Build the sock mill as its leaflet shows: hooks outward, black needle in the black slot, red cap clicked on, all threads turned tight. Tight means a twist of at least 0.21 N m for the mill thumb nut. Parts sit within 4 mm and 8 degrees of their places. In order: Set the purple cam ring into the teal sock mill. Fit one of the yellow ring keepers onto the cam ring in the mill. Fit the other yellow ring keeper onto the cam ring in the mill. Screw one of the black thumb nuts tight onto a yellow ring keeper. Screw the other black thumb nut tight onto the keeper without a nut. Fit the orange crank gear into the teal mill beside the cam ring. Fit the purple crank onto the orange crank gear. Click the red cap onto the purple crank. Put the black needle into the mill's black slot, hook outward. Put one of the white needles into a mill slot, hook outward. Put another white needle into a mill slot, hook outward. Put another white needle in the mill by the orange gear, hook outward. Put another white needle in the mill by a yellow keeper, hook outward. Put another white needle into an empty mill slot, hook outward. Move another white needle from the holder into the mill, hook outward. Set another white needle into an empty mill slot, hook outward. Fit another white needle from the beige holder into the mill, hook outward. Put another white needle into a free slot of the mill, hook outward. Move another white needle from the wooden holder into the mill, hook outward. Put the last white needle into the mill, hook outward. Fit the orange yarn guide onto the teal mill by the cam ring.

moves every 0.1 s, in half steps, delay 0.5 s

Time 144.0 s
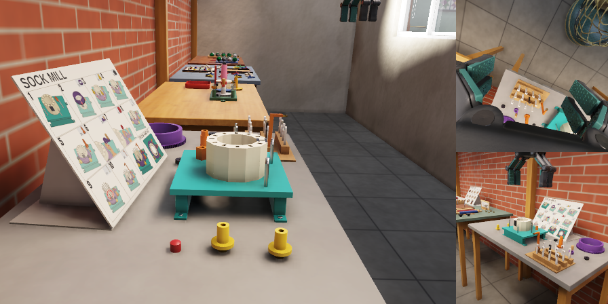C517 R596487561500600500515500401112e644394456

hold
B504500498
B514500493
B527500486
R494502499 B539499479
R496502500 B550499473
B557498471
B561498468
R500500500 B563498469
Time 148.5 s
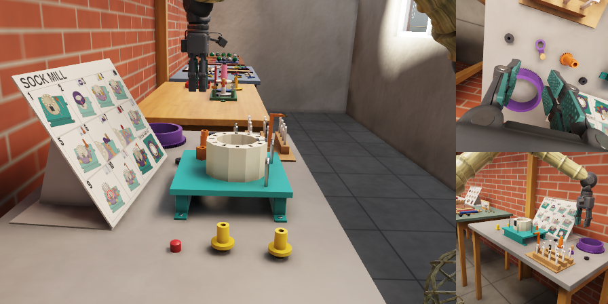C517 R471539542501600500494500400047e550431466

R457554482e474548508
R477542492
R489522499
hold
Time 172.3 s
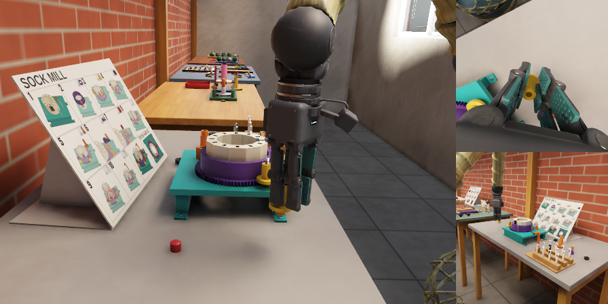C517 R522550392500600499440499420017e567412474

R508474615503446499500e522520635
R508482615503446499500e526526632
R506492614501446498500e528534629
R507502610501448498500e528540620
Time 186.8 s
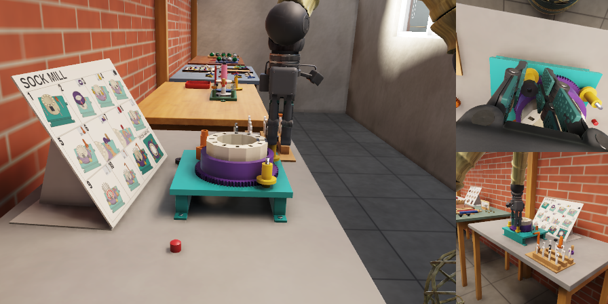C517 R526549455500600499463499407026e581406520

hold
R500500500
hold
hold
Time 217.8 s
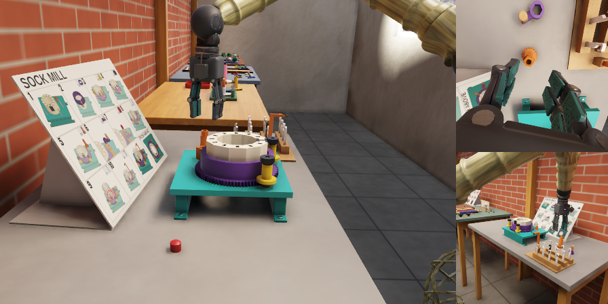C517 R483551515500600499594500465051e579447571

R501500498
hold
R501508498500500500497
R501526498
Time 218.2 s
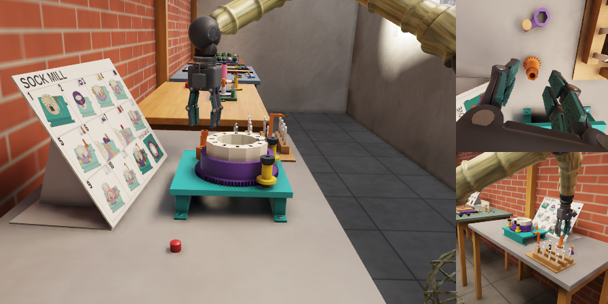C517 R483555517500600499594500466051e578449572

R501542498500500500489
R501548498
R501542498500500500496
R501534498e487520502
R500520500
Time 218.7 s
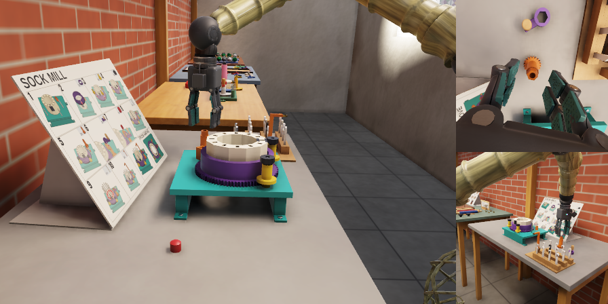C517 R483556517500600500594500466048e577449571

hold
hold
R501498498500500500475
R501500498
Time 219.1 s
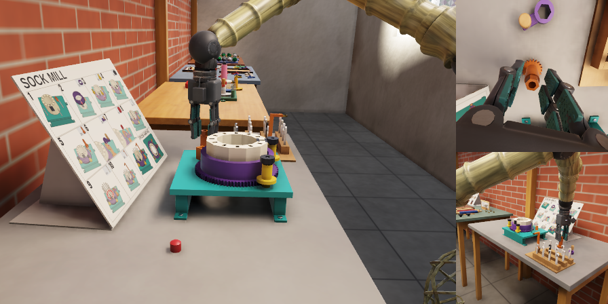C517 R483566517500600500594500466035e574453571

hold
hold
hold
hold
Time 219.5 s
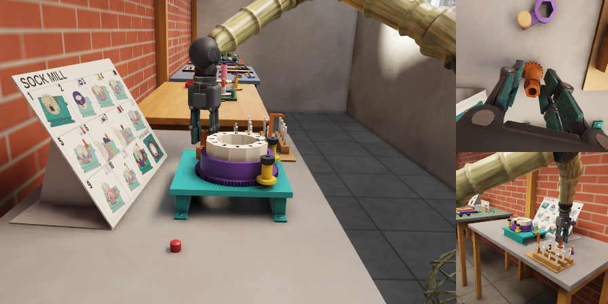C517 R483568517500600500594500466032e574454571

R500496500
R502488497
R507462483500498500500
R514436464500494500500
R522420446502490501500e517460487
R528418431502488501500e514458483
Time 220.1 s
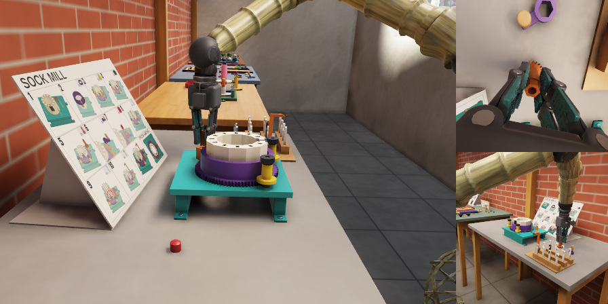C517 R483568517500600499594500466018e574453571

R533422422501488498500e510458478
R533426418499488497500
R534430416498486499500
R535432414498486499500
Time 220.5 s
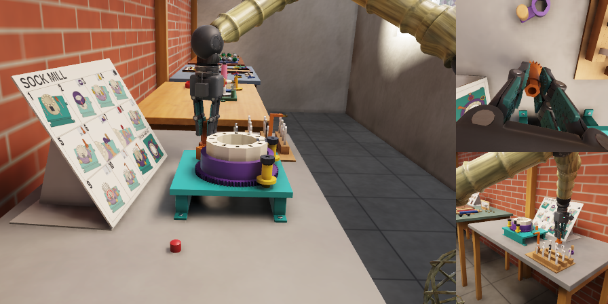C517 R485556510499600500595501470018e577447570

R535438414500486500500e500466468
R536446412500486500500e495472468
R532462419498486499500
R530480432498488499500
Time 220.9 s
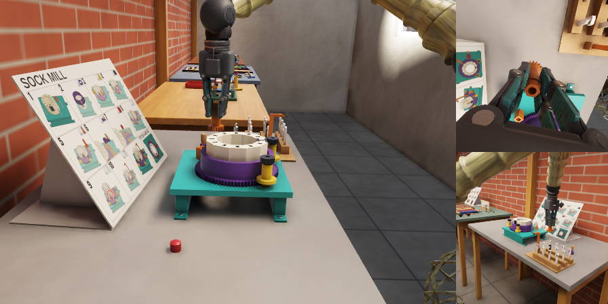C517 R493540493499600500598501479018e579438564

R519504455
R507524479
R501522494498498499500
hold
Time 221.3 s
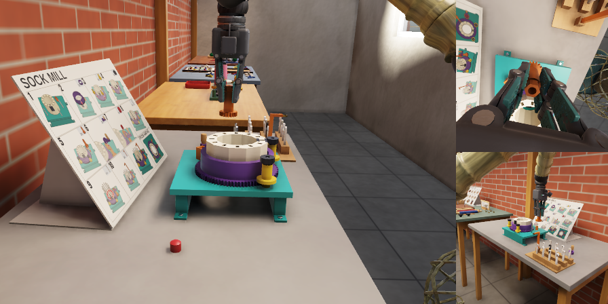C517 R500529475499600500599501489018e579430557

R502498501500500500500
hold
hold
R498504499
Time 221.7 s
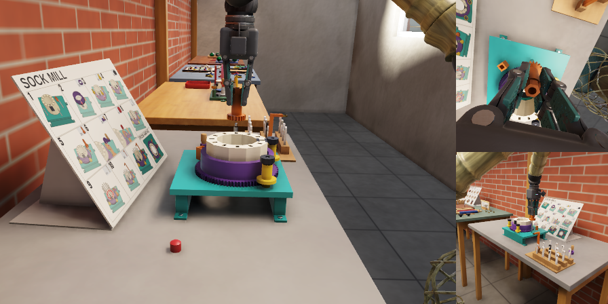C517 R503532469500600500600500493018e577430554

R501506498503500499500
R501510498
R501510498
R500510500
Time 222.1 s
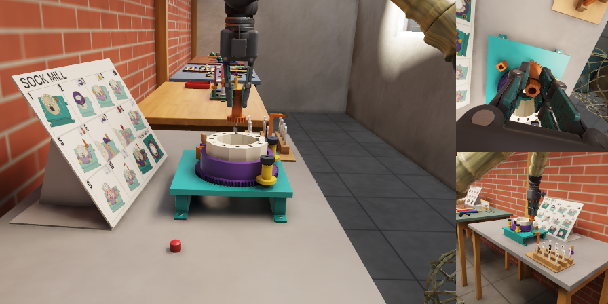C517 R503532469500600499600500493018e577430554

R500510500
R500512500
R499512497
R501518498e491512504
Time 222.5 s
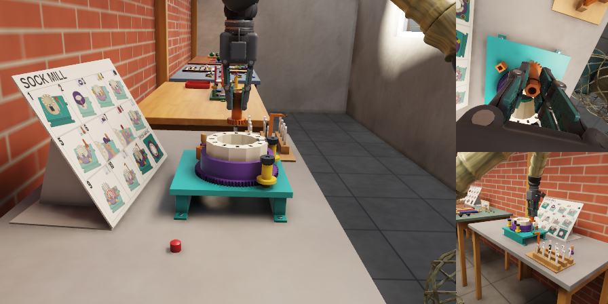C517 R503534469500600501600500493018e576430553

R500526500e489514503
R500534500
R501540498
R501542498
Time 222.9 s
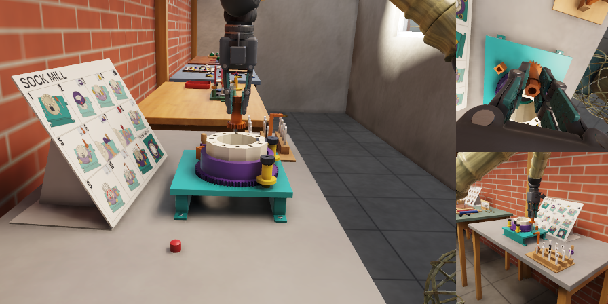C517 R503536469500600501600500493018e575430552

R502542501
R500538500
R500532500e487516502
R500522500
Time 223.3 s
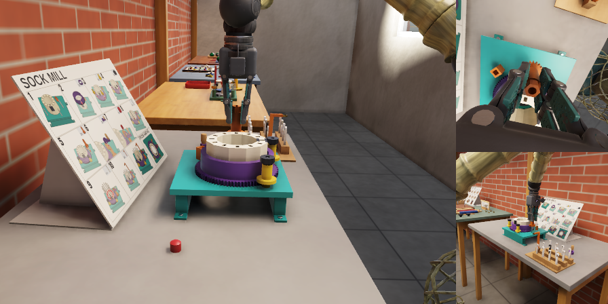C517 R503543469500600501600500493018e572433552

R500512500
hold
hold
R501502498500498500510
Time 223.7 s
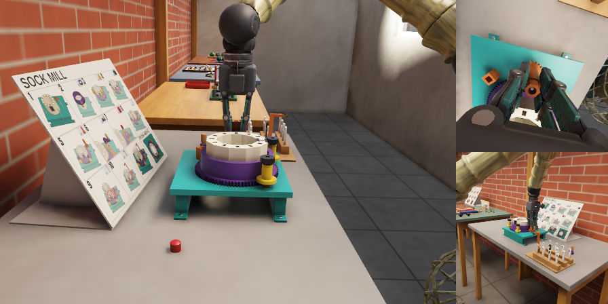C517 R503551469500600501600500493018e569436551

R500502500500500500508
R500502500500500500500
hold
hold
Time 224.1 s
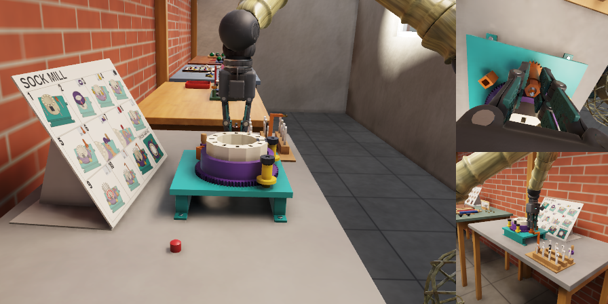C517 R503553469500600501600500493018e568437551

hold
R501498498
hold
hold
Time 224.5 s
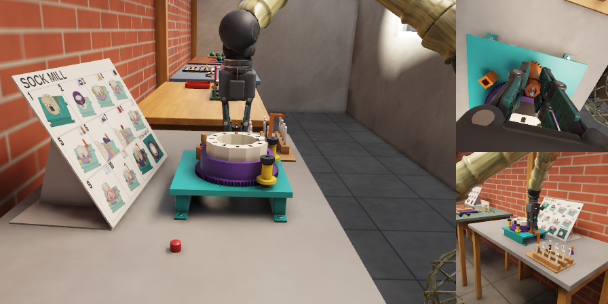C517 R503553469500600500600500493022e568437551

hold
R500482500
R500462500
R501444498
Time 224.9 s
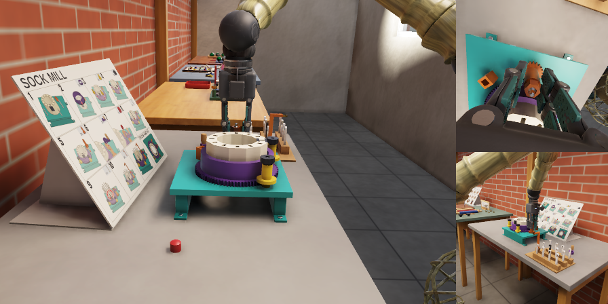C517 R503553469500600500600500493027e568437551

R501438503500502500504e525482509
R493446528500512500500e531488522
R490460559500524500510e537494532
R483482587500536500500e540500543
R480502604500544500505e538508547
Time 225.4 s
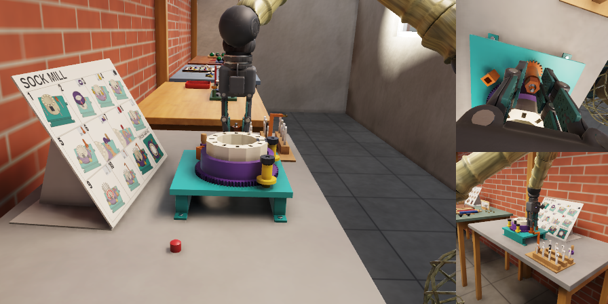C517 R503548469500600500600500493027e571434552

R479520610500546500500e534514545
R480526608500546500505e530518540
R481530606503546499500e525520537
R481534606503546499505
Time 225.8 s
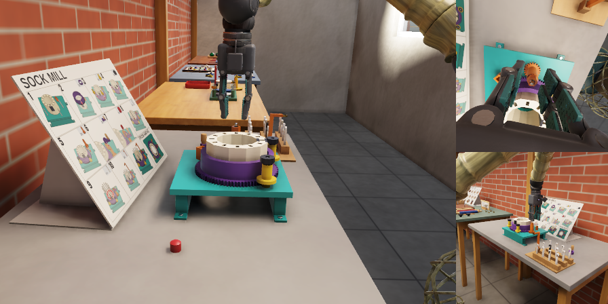C517 R501537477500600500598500481037e579432559

R479540605502546501500
R479544601502544501500e514522529
R480548599502542501500e509528528
R483552594500538500500e505528524
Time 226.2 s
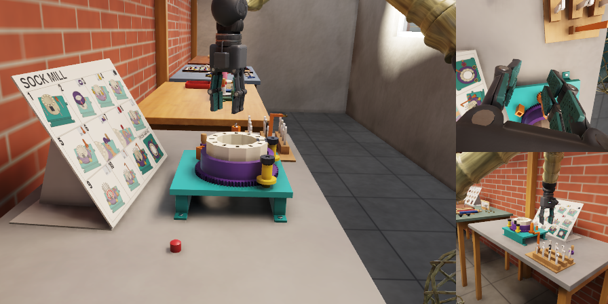C517 R497542501500600499586500449048e585436568

R485552579500534500500e499526518
R488550562502526501500e493524512
R492544539502518501500e492518507
R495534520502510501500e492514502
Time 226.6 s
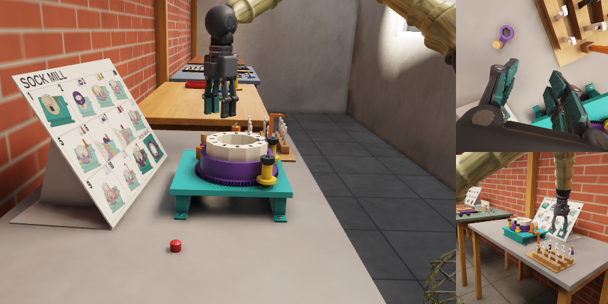C517 R492550523500600500564500423053e588442575

R500518509
R502506501
hold
hold
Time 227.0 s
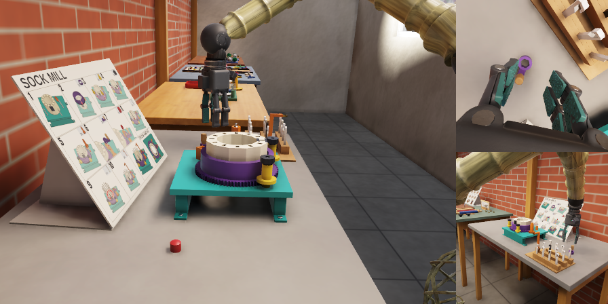C517 R489562540500600499545499411053e588447578

hold
hold
R499498497
hold
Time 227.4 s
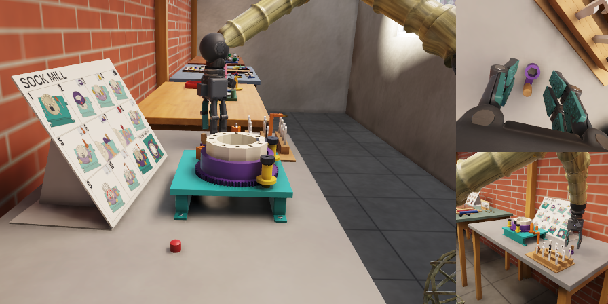C517 R489565541500600500543500410053e587448578

hold
R501498498
hold
hold
R500524500500502500496
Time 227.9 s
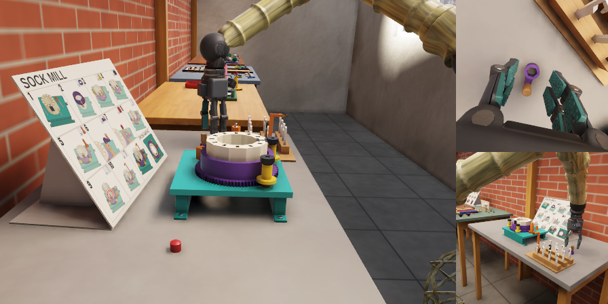C517 R489565541500600500543500410053e587448578

R500548500500504500490
R500554500500504500500
R500540500
R501520498
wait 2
R501498498500500500475
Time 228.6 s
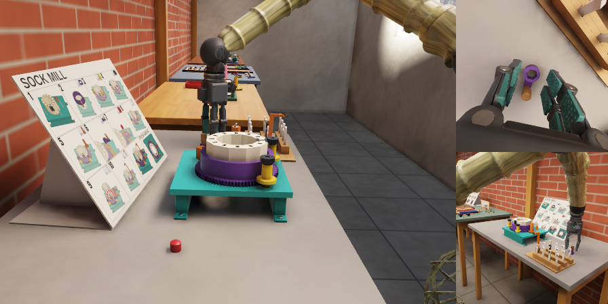C517 R489572541500600500541500409043e583450577

Re503506506
hold
R500500500
hold
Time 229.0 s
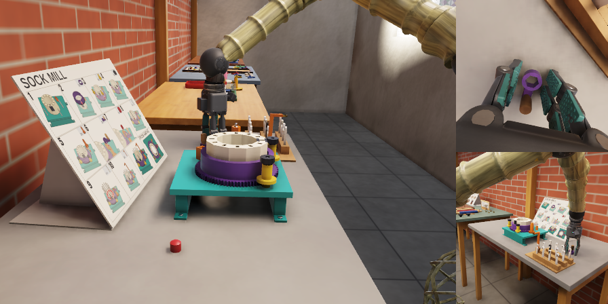C517 R489576541500600500541500409043e582451577

hold
R501496498500500500504
R502488497500502500500
R505462480500516500500
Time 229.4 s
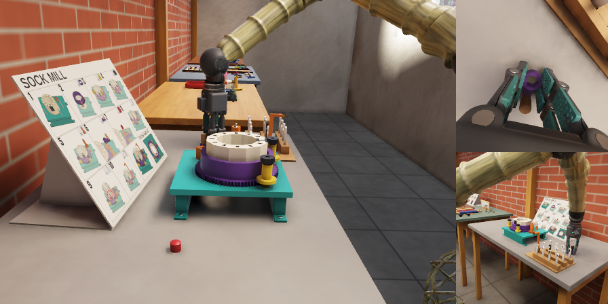C517 R489576541500600500541500409025e583452577

R507436460500530500500
R510428441502544501500e507442467
R514436432500552500500
R515446430501556498500
R513450429499556497500
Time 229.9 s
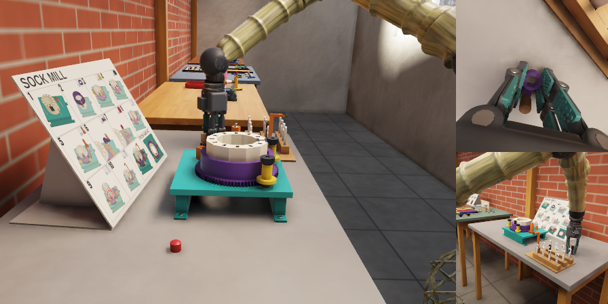C517 R489574541500600499539499408025e584450577

R514452427498556499500e498444443
R514454427500556500500e499446444
R515460430500556500500e500446440
R513462429500558500500e499446433
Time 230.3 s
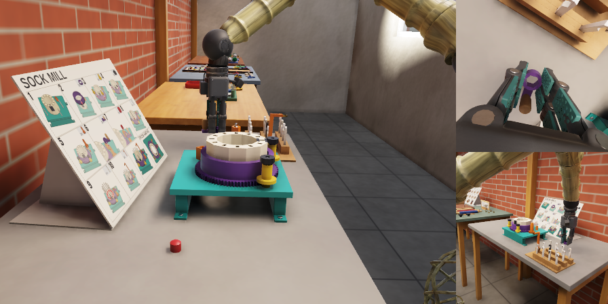C517 R491560528499600500506500400025e584436568

R513462429500558500500
R513462429500556500500
R513466429498556499500
R513470429498556499500e503456426
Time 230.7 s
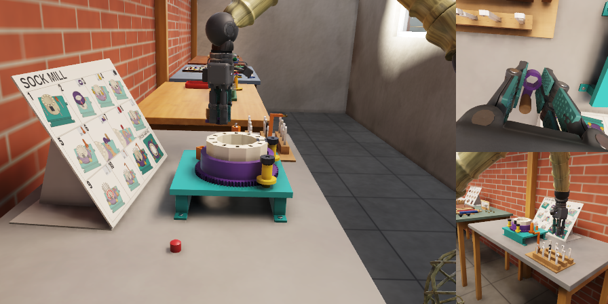C517 R494550513500600500465500406025e584424555

R515472430500556500500e506458425
R515474430500556500500
R513476429500556500500
R514484432498554499500
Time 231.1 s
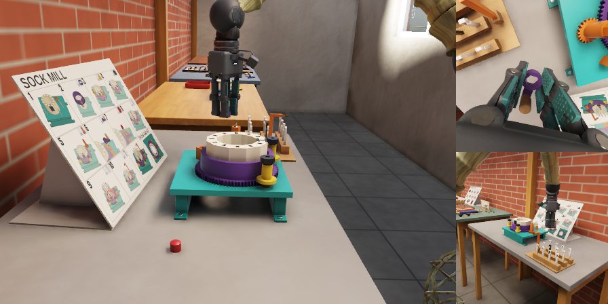C517 R497543498500600500429500430025e584412538

R512494438498550499500e502476428
R511504449500542500500e498484439
R506518465500528500500e491496456
R502528480499514502500
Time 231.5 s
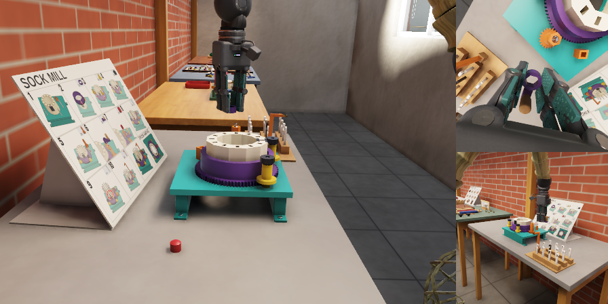C517 R500537482500600500406500465025e586403520

R501522494
R500508500
R502500501500500500500
hold
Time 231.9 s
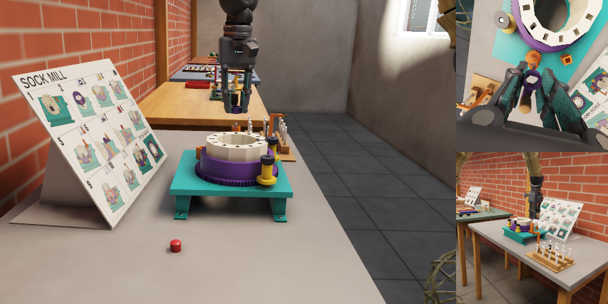C517 R503536470500600500400500499025e585400506

hold
hold
R507508499501498514500
R512514500500496528500
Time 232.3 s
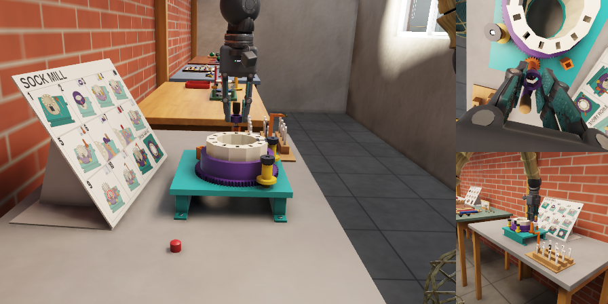C517 R503540469499600499400499503025e584400504

R510512499501496523500
R503508499
R495510501
R492506502
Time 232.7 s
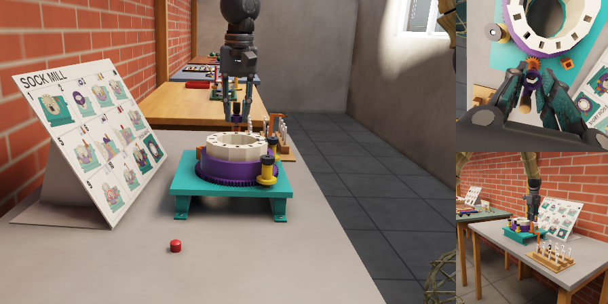C517 R503541469496600499400496502025e585399503

R494502499
R496500495500500496500
R497500498500500484500
R496500500499500474500
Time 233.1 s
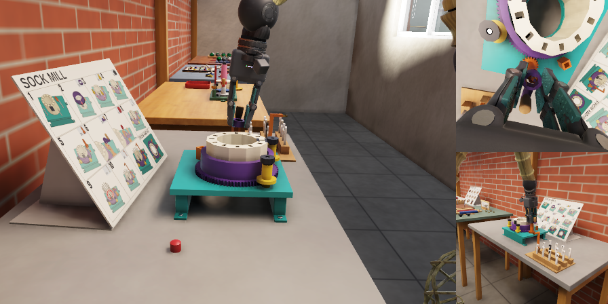C517 R504543469486599500401486501025e588397499

R497504501499500481500e472524533
R500508500499500493500
R503508499
R503508499500498500500
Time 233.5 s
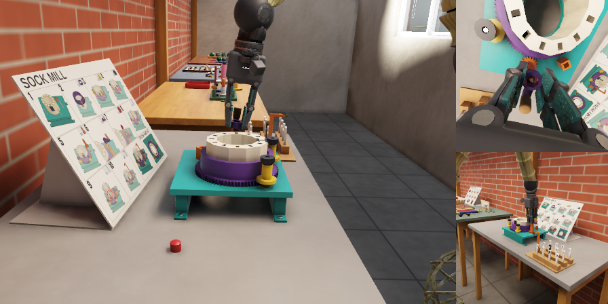C517 R503543468491600500400491501025e585399500

R500510500
R500510500
hold
R501500498
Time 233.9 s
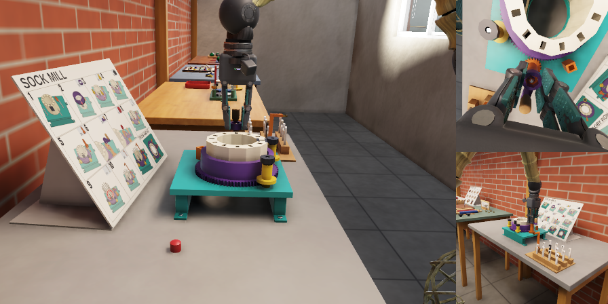C517 R503545469500600499400500500025e581402505

hold
hold
hold
hold
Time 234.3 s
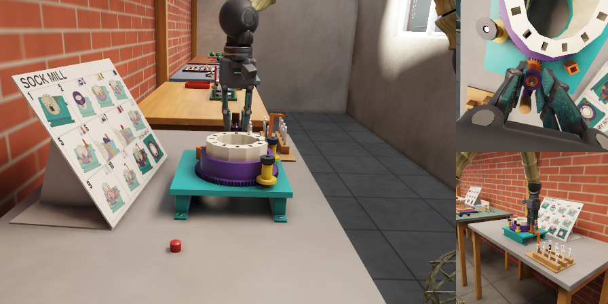C517 R503546469500600499400500500025e580403504

R500500500500500500510
hold
hold
hold
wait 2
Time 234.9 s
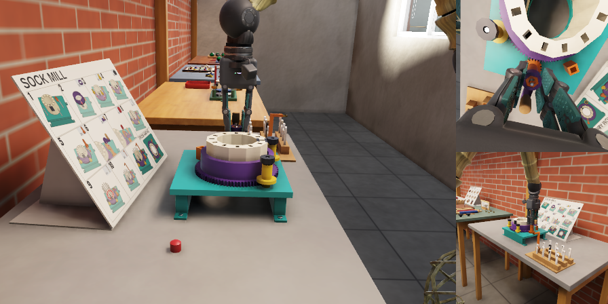C517 R503547469500600499400500500025e580403504

R501482498
R501462498
R501442498
R499436495
R488442472500492500500e521486500
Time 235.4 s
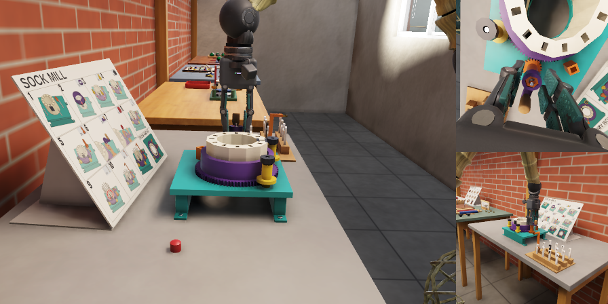C517 R503547469500600499400500500035e580403504

R477454443500482500503e497498489
R466476414500476500500e471512470
R460496397500470500505e451524456
R459512389500468500500e441532450
